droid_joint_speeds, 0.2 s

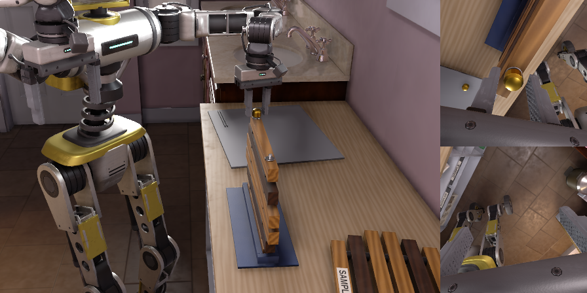R joints -7 123 29 111 -52 95 -147, 336 -322 437, 0 0 -100, 0 -100 0, 110. L joints 88 51 -80 115 -87 99 32, 394 194 275, -1 0 -100, -54 -84 0, 34. Torso joints 467. Base. Camera 1054 -799 778, -55 70 -46, 78 62 1

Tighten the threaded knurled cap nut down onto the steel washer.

[-0.01, -0.02, -0.02, 0.04, -0.03, -0.03, 0.02, 0.00, 0.03, 0.04, -0.09, 0.01, 0.01, -0.10, 2.07, 0.69, 0.017, 0.000, 0.000, 0.00]
